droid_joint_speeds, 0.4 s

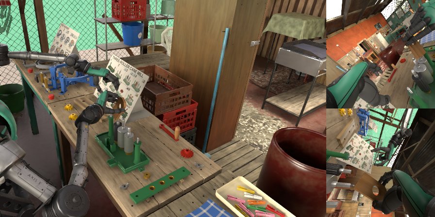R joints 38 40 -51 122 -6 -34 -7, 545 -22 278, 95 -2 -31, 13 93 33, 49, tips 15 15 125, 23 79 125, 6 79 125, -10 42 56, -22 42 51. L joints 81 62 -81 99 90 -27 -6, 594 170 255, 32 -27 -91, -70 58 -42, 65, tips 15 -7 125, 24 -87 126, 6 -87 125, -10 -40 66, -22 -39 60. Torso joints 309. Base. Camera 53 -905 840, 56 67 -49, 79 -60 8

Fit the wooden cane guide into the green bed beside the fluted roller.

[-0.75, -0.34, -0.08, -0.19, -1.71, 0.41, -0.23, 0.64, 0.000, 0.000, 0.000, 0.000, 0.000, 0.000, 0.000, 0.000, 0.000, 0.000, 0.000, 0.000, 0.000, 0.000, 0.000, 0.00, 0.00, 0.00, 0.00, 0.00, 0.00, 0.00, 0.32, 0.000, 0.000, 0.000, 0.000, 0.000, 0.000, 0.000, 0.000, 0.000, 0.000, 0.000, 0.000, 0.000, 0.000, 0.000, 0.000, 0.000, 0.000, 0.000]
